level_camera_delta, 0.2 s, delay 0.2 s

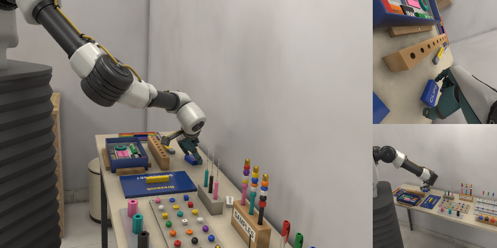R 48 473 1151, 41 88 23, -50 0 87, 48, tips 15 3 125, 15 90 126, 7 43 74, -10 40 66, -22 39 59. Base. Camera 494, 2 29 96, 100 -5 0

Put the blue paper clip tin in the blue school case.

R500500500500500500473t500506500i500493499m500500500r500500499l500500500 B500500500
